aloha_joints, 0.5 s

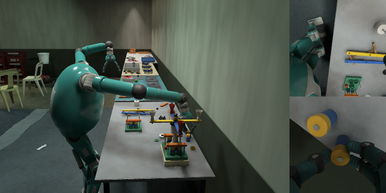R joints 78 65 -76 51 84 -66 -104, 614 -523 848, 19 -20 -96, -32 91 -25, 18, tips 0 -16 144, 12 19 146, -12 19 146. L joints 113 112 -75 120 -54 96 23, 316 347 1133, 1 -20 -98, 97 -25 6, 126, tips 0 75 145, 12 -74 147, -12 -74 147. Torso joints 464. Base. Camera -191 -1666 1506, 37 88 -29, 92 -38 1
[1.966, 1.958, -1.301, 2.100, -0.934, 1.670, 0.393, 1.00, 0.000, 0.075, 0.145, 0.012, -0.074, 0.147, -0.012, -0.074, 0.147, 1.368, 1.134, -1.320, 0.895, 1.467, -1.146, -1.808, 0.14, 0.000, -0.016, 0.144, 0.012, 0.019, 0.146, -0.012, 0.019, 0.146, 0.464, 0.000, 0.000, 0.000]

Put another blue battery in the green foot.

[1.965, 1.957, -1.302, 2.100, -0.934, 1.669, 0.393, 1.00, 0.000, 0.075, 0.145, 0.012, -0.074, 0.147, -0.012, -0.074, 0.147, 1.445, 1.318, -1.307, 1.259, 1.442, -1.276, -1.612, 0.02, 0.000, 0.004, 0.135, 0.012, 0.001, 0.139, -0.012, 0.001, 0.139, 0.464, 0.000, 0.000, 0.000]
